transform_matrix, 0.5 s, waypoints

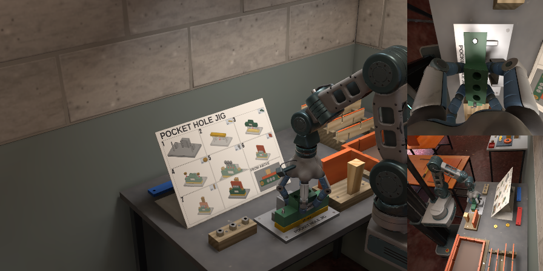R 369 170 73, 1 0 -100, 62 -79 0, 56, tips 0 -37 157, 38 0 157, 0 38 157, -37 0 157. Base. Camera -401 1237 926, 67 -60 -44, -68 -73 -4
matrix: 0.786 0.618 0.006 0.369 0.618 -0.787 0.000 0.170 0.005 0.004 -1.000 0.073; gripper: 0.056; thumb: 0.000 -0.037 0.157; index: 0.038 0.000 0.157; middle: 0.000 0.038 0.157; ring: -0.037 0.000 0.157
base: 0.000 0.000 0.000

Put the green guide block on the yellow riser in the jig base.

matrix: 0.787 0.617 0.007 0.369 0.617 -0.787 -0.002 0.170 0.005 0.006 -1.000 0.101; gripper: 0.071; thumb: 0.000 -0.045 0.157; index: 0.046 0.000 0.157; middle: 0.000 0.046 0.157; ring: -0.045 0.000 0.157
base: 0.000 0.000 0.001
